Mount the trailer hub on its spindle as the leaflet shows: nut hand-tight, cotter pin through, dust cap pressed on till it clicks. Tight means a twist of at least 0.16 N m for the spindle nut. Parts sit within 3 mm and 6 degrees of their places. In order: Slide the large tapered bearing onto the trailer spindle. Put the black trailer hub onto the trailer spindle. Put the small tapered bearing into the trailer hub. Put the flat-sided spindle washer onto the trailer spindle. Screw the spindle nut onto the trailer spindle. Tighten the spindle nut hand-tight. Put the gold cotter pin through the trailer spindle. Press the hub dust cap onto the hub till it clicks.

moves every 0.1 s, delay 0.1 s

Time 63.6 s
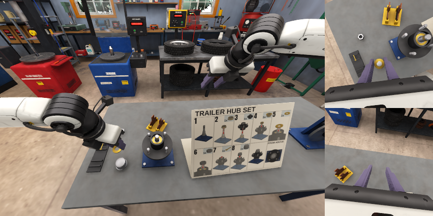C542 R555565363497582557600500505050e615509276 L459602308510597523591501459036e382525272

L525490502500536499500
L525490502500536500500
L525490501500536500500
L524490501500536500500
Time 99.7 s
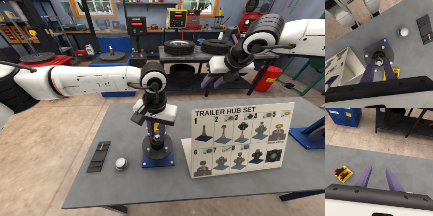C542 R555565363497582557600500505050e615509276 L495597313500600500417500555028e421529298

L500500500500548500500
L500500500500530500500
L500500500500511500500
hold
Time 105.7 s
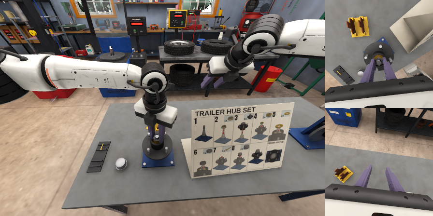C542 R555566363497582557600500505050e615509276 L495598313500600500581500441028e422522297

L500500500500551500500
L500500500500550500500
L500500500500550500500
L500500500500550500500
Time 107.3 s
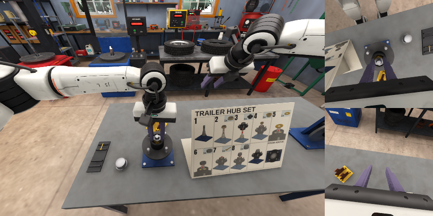C542 R555565363497582557600500505050e615509276 L495598313500600500400500505029e421529298

L500500500500503500513
hold
hold
hold
hold
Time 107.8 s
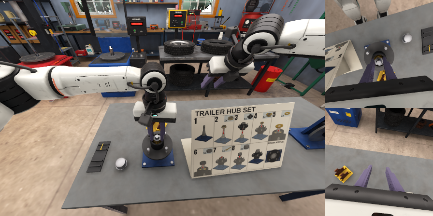C542 R555565363497582557600500505050e615509276 L495598313500600500400500506037e421529298

hold
hold
hold
L496486500500497500500
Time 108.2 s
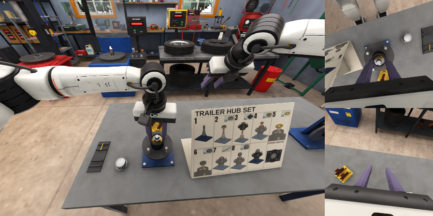C542 R555565363497582557600500505050e615509276 L495597313500600500400500507042e421529298

L491474500500492500493
L484475501500481500500
L476483501500470500500e480486491
L471492501500465500500
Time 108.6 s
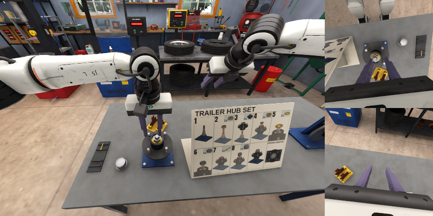C542 R555565363497582557600500505050e615509276 L488588313500600500402500479035e415523295

L469500501500464500493
L469505501499464500500
L470507501499464501492
L470510501499464501500
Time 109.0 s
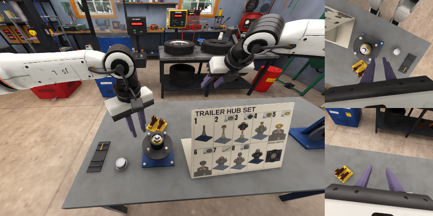C542 R555565363497582557600500505050e615509276 L473590314500600500433500426020e403523290

L471512501500464500500
L471513501500464500500e478504486
L471514501500464500500e481502486
L472515501500464500500
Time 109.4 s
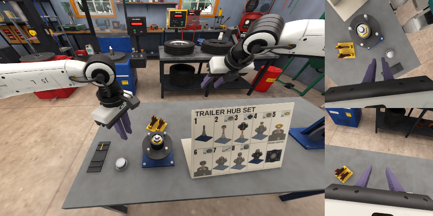C542 R555566363497582557600500505050e615509276 L462595314500600500476500403020e393525283

L473515501500464500500
L473516501500464501500
L473517502500464501500
L473517502500464500500
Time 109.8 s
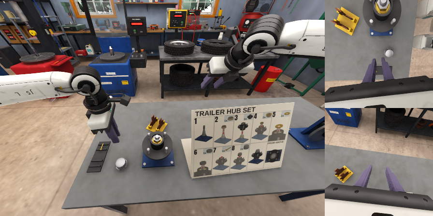C542 R555566363497582557600500505050e615509276 L449602315500600500531500405020e385529277

L473518501500464500500
L474518501500464500500e487504485
L475518501500464500500
L475518501500464500500
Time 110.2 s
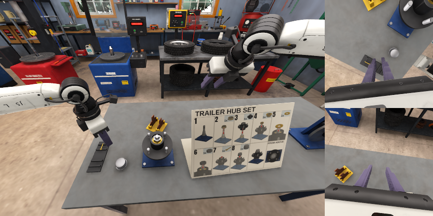C542 R555565363497582557600500505050e615509276 L438610315500600500577500436020e379531270

L475520501500464501500
L476521501500464501500
L478521501500465500500
L480520501501472500500
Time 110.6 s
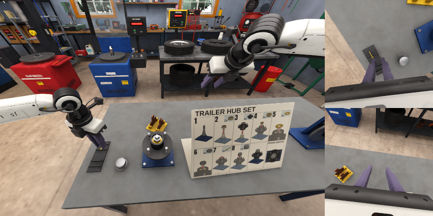C542 R555565363497582557600500505050e615509276 L427619316500600499599500486020e375536264

L485519500501481500500
L492512500500490500500
hold
hold
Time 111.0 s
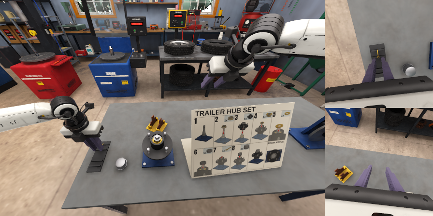C542 R555565363497582557600500505050e615509276 L423625316501600500600499504020e373538262

L500500500
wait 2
L500506500
L500512499
L500512499
